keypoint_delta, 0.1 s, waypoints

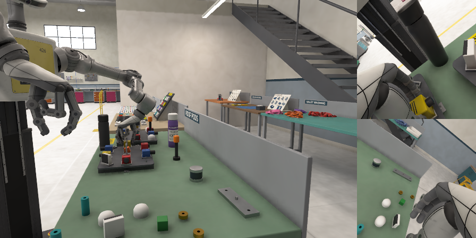R -267 89 483, 1 100 0, 100 -1 8, 28, tips 15 29 134, 25 73 136, 7 72 135, -11 43 71. L -275 292 1166, -1 100 -2, 98 2 19, 28, tips 15 -27 134, 25 -71 135, 8 -72 135, -11 -46 60. Base. Camera 349, 0 15 99, 100 1 0

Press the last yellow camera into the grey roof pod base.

R500500499495501501504500503t500499500i499501500m500501500r500500500 L500499500485499497515500502t505458482i497522492m498521490r500501502 B500500500
